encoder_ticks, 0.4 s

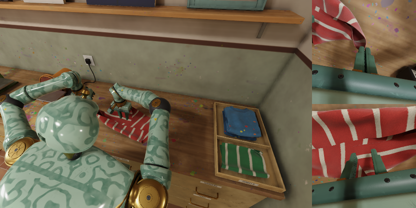R joints 119 -6 -107 72 -97 93 -136, 513 84 54, 0 1 -100, -2 100 1, 32. L joints 119 64 -89 117 133 -109 -81, 488 279 133, 18 -8 -98, -16 98 -11, 2. Torso joints 219. Base. Camera -9 -299 738, 70 23 -68, 30 -95 -1
3403,1983,835,2863,945,3105,503,32,3403,2774,1035,3379,3556,803,1127,2,219,0,0,2048

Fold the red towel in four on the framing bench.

3382,1990,825,2874,933,3082,533,32,3403,2772,1034,3378,3556,802,1128,0,219,0,0,2048
